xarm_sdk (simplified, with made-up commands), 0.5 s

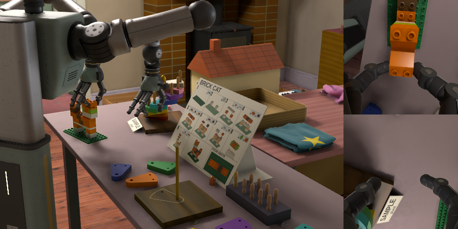R 363 -298 132, -1 0 -100, -90 44 1, 54, tips 0 -37 145, 23 103 129, 0 35 146, -23 102 129. L 292 -65 163, -4 5 -100, 89 -45 -6, 25, tips 0 23 144, 23 -78 145, 0 -20 146, -23 -83 143. Base. Camera -1373 -1054 757, 88 34 -32, 36 -93 -1
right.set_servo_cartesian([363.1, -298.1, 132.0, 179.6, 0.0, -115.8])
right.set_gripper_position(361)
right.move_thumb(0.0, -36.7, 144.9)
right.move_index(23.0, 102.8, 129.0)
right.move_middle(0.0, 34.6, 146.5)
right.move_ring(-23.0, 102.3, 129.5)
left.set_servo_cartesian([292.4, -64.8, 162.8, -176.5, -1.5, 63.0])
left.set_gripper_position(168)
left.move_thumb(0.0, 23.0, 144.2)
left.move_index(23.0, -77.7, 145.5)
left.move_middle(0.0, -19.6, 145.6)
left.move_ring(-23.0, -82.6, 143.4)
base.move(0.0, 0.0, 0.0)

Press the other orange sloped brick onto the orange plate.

right.set_servo_cartesian([362.7, -297.9, 132.0, 179.6, 0.0, -115.8])
right.set_gripper_position(364)
right.move_thumb(0.0, -37.0, 145.1)
right.move_index(23.0, 102.9, 129.3)
right.move_middle(0.0, 35.8, 146.4)
right.move_ring(-23.0, 102.4, 129.7)
left.set_servo_cartesian([293.2, -64.9, 145.5, -176.5, -1.5, 62.9])
left.set_gripper_position(64)
left.move_thumb(0.0, -1.6, 133.6)
left.move_index(23.0, -77.6, 145.5)
left.move_middle(0.0, 16.1, 126.8)
left.move_ring(-23.0, -82.2, 143.6)
base.move(0.0, 0.2, 0.0)
